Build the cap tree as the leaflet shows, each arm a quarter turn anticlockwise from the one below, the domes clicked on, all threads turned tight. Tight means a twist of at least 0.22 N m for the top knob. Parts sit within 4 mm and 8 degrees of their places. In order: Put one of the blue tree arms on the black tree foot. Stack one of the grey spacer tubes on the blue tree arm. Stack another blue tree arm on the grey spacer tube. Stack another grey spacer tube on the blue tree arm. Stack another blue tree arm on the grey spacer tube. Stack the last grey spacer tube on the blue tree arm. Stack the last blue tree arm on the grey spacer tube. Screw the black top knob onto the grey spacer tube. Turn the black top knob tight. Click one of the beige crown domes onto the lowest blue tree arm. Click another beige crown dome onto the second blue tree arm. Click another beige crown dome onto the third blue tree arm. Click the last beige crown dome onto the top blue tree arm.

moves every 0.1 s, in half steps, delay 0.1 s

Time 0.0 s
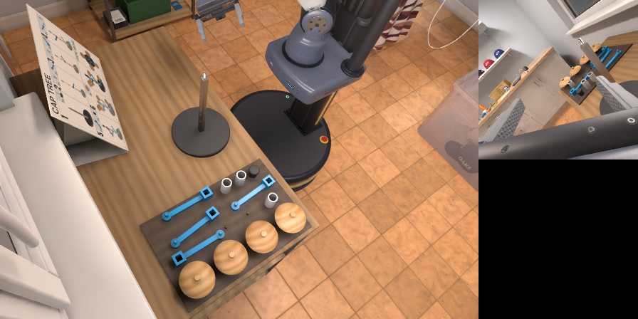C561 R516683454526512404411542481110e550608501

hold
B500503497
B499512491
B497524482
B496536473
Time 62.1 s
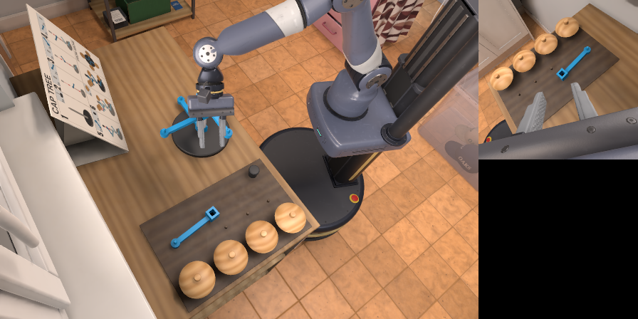C561 R512700363513576437402500479041e577614423

R507584434503458501500
R507584434503458501500
R506580436501460502500
R507574443501464502500
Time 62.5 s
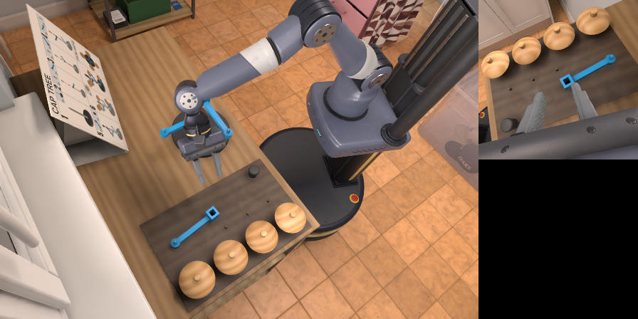C561 R513718348532578446413501450041e564630410

R506560454501472502500
R504542469501480502500
R503520485501490502500
hold
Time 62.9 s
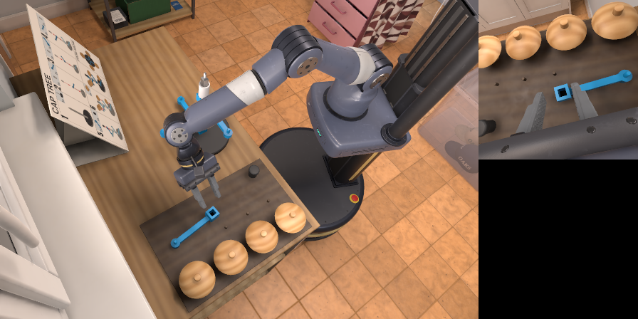C561 R514731339541579454425500434041e557645400

R501496502498500501500
hold
R501498502500500500500
R503504501
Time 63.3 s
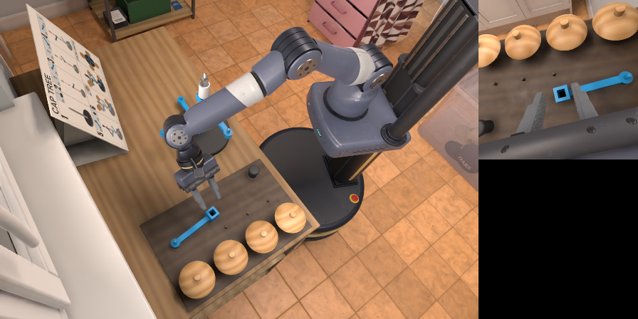C561 R514731338541579454425500433041e557646400

R505526497
R511546495
R513554491
R512552494
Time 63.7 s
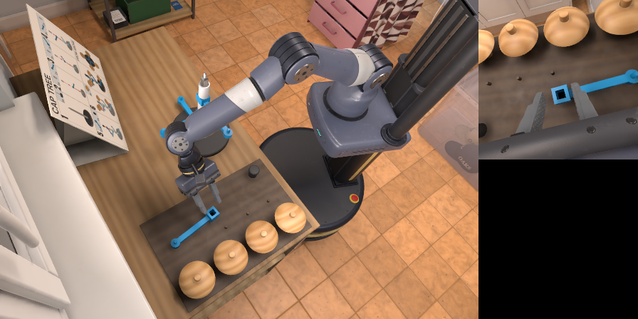C561 R516739337541579454426500433041e556650398

R509544495
R507534496
R504518498
R503508501500500500477
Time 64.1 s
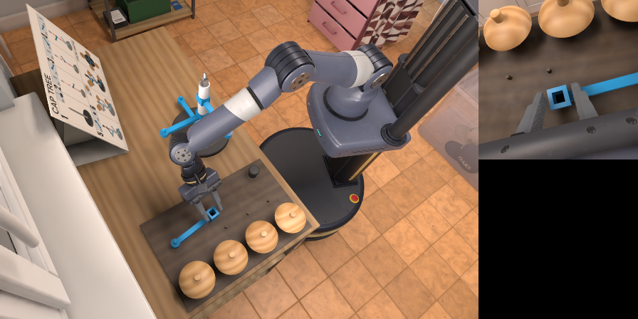C561 R517747336541579454425500433041e555654396

hold
hold
hold
hold
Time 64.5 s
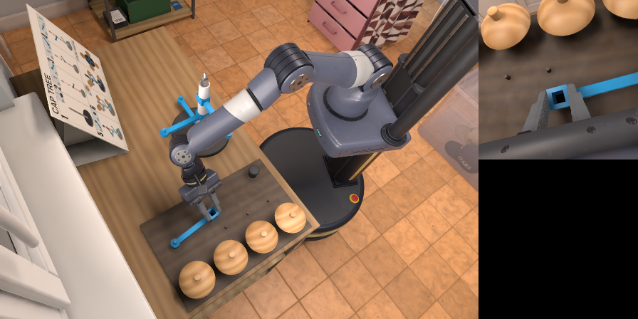C561 R517748335541579454425500433029e555655396

hold
R502492504
R502470504500498500500
R505448509500492500500
R516440523498474501500
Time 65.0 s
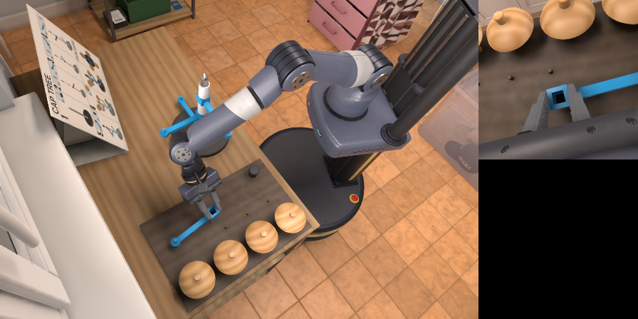C561 R517744336542579455426501432029e555653396

R530440541498456501500
R538440557500440500500
R543438566500430500500
R544438569500426500500
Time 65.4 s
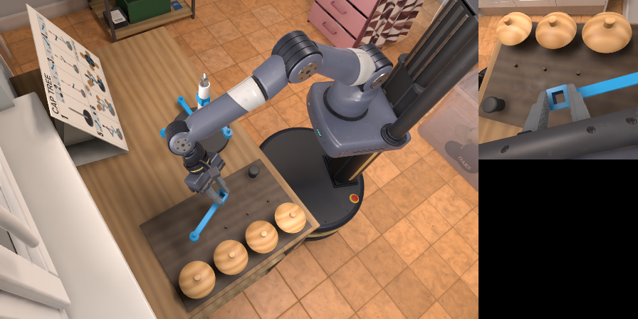C561 R525729347556579476461500408029e558646398

R544436569502424499500
R543434570501424497500
R540436569501426497500
R538438570500426500500
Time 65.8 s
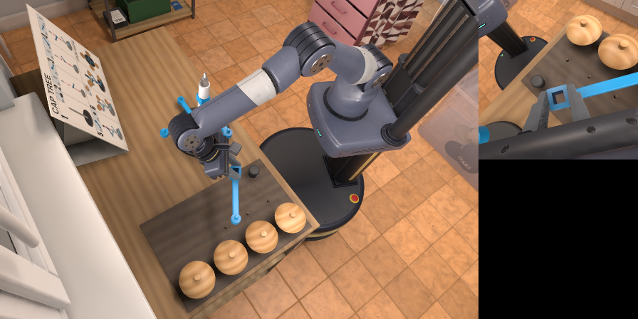C561 R533716362561579509515500401029e564637397

R535438569500424500500
R534436570500424500500
R528436569502426499500
R513438565500424500500
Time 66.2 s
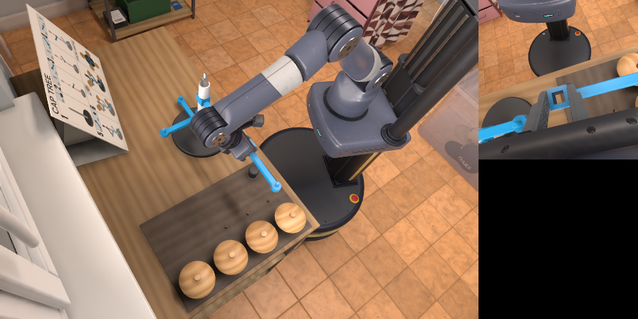C561 R540704375549579536560500420029e573628398

R492442560500424500500
R470444556500424500500
R448444551500424500500
R431446546500424500500
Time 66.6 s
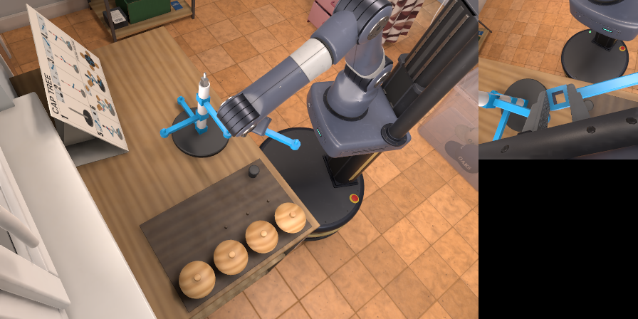C561 R534691388519579558595500470029e586615403

R423448544501424502500
R423450542501426502500
R423450539501428502500
R432454535500434500500
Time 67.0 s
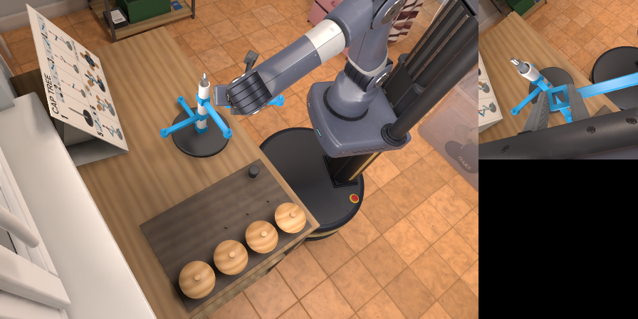C561 R520681396489579561598500518029e590611408

R440460528500442500500
R455470521501456502500
R470480515501470502500
R486490507500484500500
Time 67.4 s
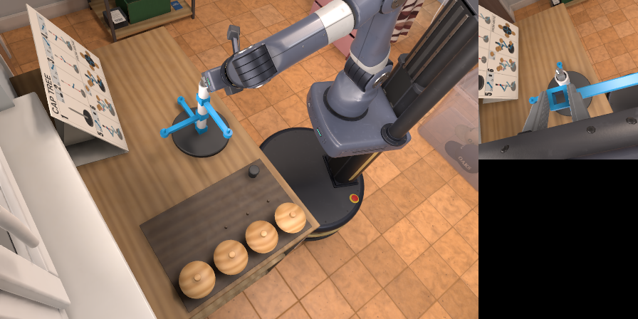C561 R508673401466579552584499555029e596605416

hold
hold
R500498504
R494500523
R489502544499502503500
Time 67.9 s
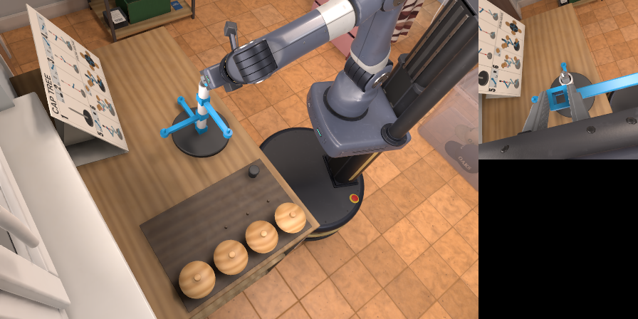C561 R507673402465579551582499557029e596605416

R485504555
R484506553
R490514537501500502500
R497522515
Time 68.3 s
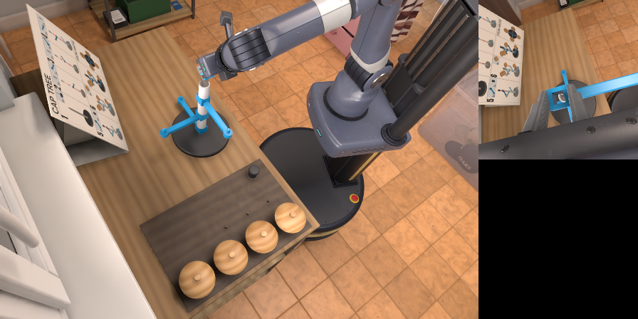C561 R504674413465578551583501556029e596604421

R499528503
R501530502
R501528502
R503526501
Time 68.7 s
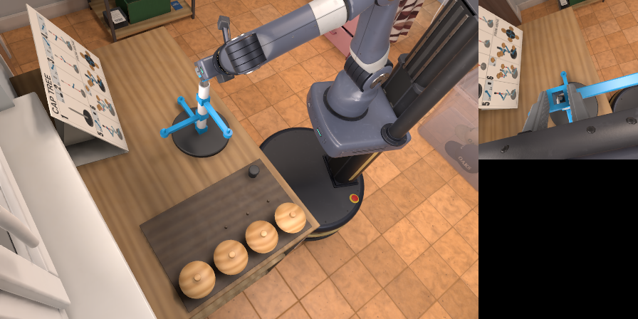C561 R503681414464578551583501556029e594605420

R503526501
R503524501
R501514502
R501504502
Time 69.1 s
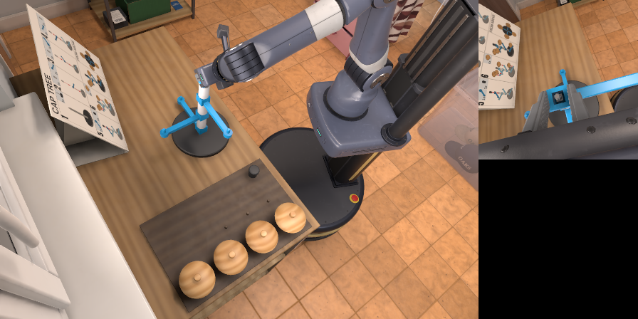C561 R503686414464578552583501556029e593606419

hold
hold
R501498502500500500516
hold
hold
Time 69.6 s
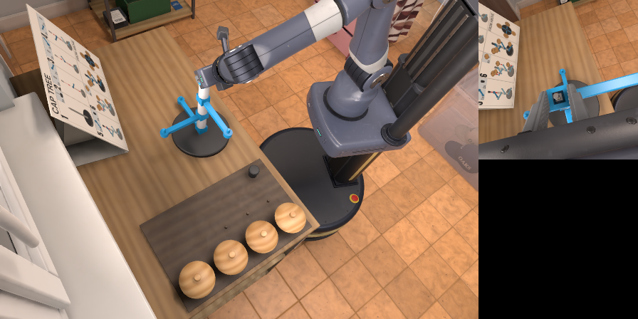C561 R503687414464578551583501556029e593606419

R503500501
R504496498
R510478488
R519462477497500499500
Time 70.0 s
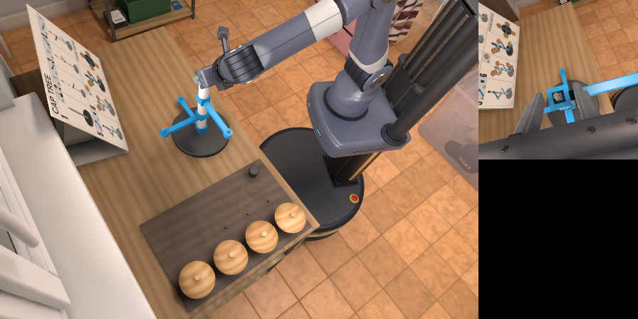C561 R504686413464578552583501556045e593606419

R541474461493496495500
R559498445486490489500
R573524436481488485500
R577544436478486484500
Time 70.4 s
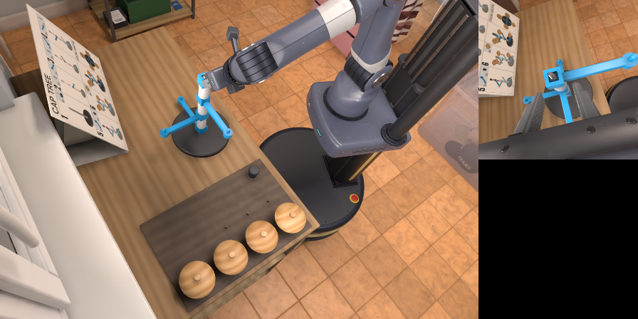C561 R512682405466582546581501559045e599603419

R576558437477484482500
R575566439477484478500
R569574442477484478500
R565582447477484478500
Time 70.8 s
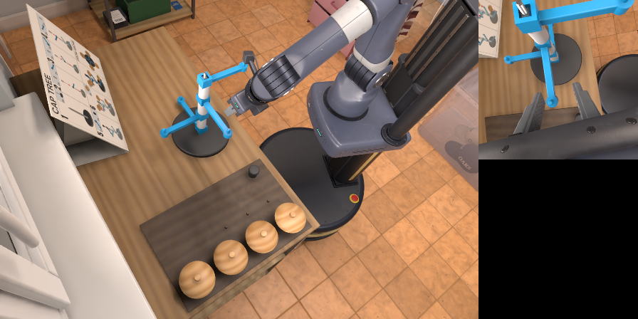C561 R529696389475593527573500569045e604602418

R556590456477486478500
R550594461479486477500
R546596463481484476500
R542592467482486478500
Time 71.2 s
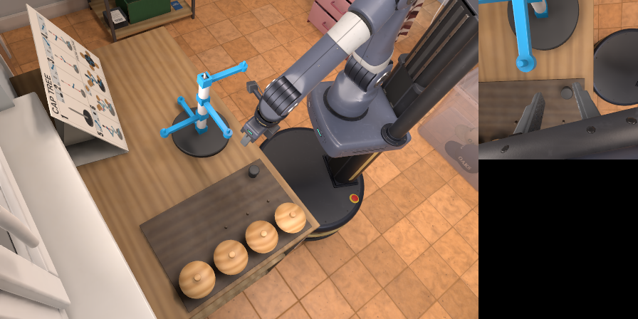C561 R540713380486598512565500576045e600604415

R533574476485490483500
R524552485489492488500
R514528493
hold
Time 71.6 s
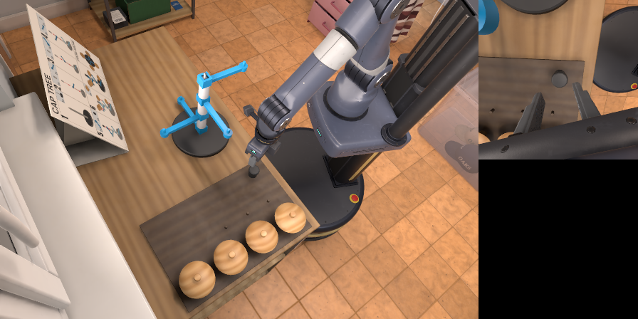C561 R547730374500600501558500581045e592609409

hold
hold
R501518502
R501538502
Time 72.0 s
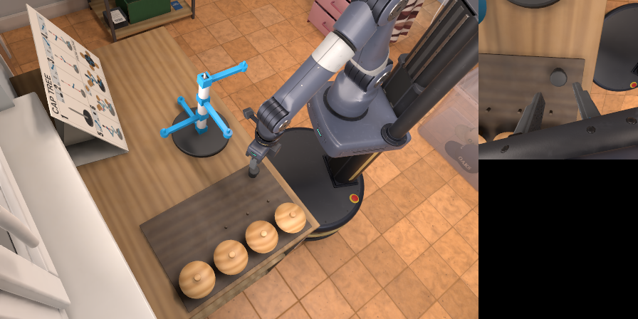C561 R548731374500600500558500581045e592609409

R501552502499498498500
R501554502
R501546502
R504538503
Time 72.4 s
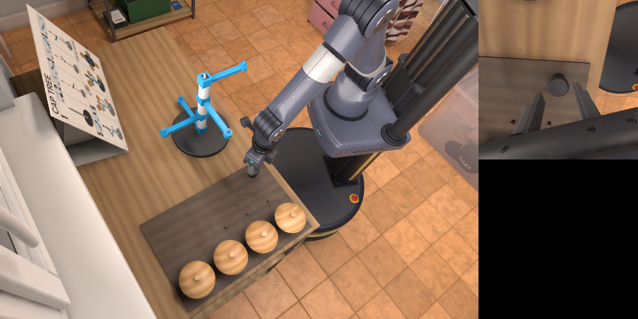C561 R548742374501600500557500582045e587614404

R501532502
R501528502
R501518502
hold
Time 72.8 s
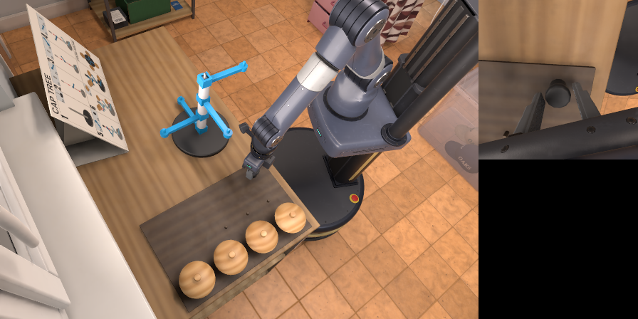C561 R548749374501600500557500582045e583618401

R501500502
R501500502500500500477
hold
hold
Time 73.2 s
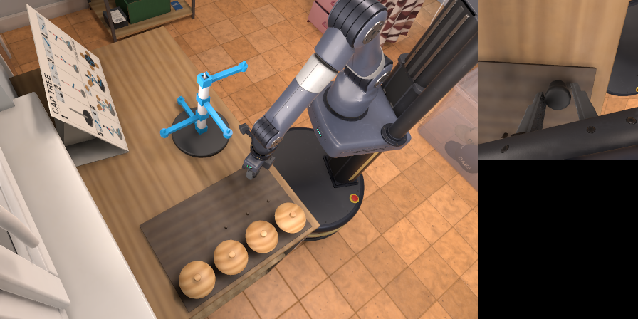C561 R548749374501600500557500582035e582619401

hold
R501494502
R499474503
R497448504
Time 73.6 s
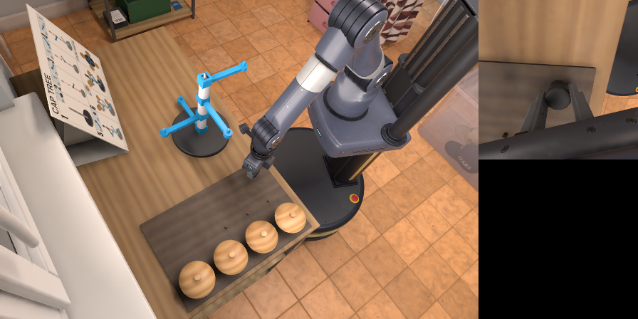C561 R548749374501600500557500582034e582618401

R490426512500494500500
R482412518500486500500
R476404523500482500500
R473404527500482500500
